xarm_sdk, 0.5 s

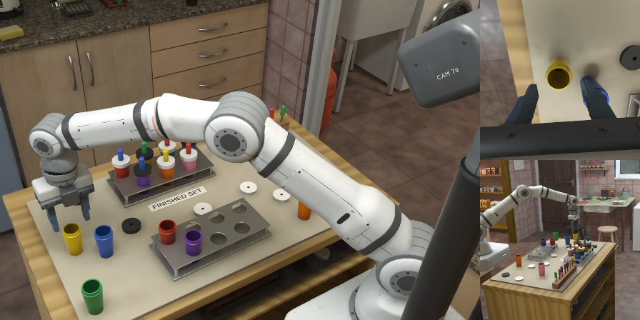R 562 484 1013, 1 0 -100, 5 -100 0, 57. Base. Camera -305 631 1815, 66 -44 -61, -53 -85 5
arm.set_servo_cartesian([562.1, 484.0, 1013.2, -179.9, -0.5, 2.6])
arm.set_gripper_position(442)
base.move(0.0, 0.0, 0.0)

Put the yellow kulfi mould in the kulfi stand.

arm.set_servo_cartesian([565.6, 486.8, 1006.5, -179.6, -0.8, 2.6])
